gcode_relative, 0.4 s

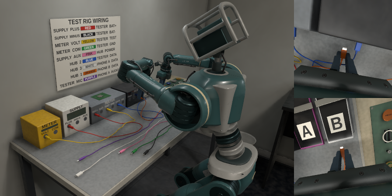R 498 -332 62, 18 1 -98, -1 -100 -1, 11. L 490 -95 69, 17 -1 -99, 0 -100 1, 15. Base. Camera -303 977 611, 53 -76 -38, -81 -58 4

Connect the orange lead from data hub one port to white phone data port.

T1 G91 G1 X0.3 Y-0.5 Z-0.7 A0.0 B0.0 C0.0 S0.3
T2 G91 G1 X4.2 Y0.1 Z-6.0 A0.0 B0.0 C0.0 S0.0
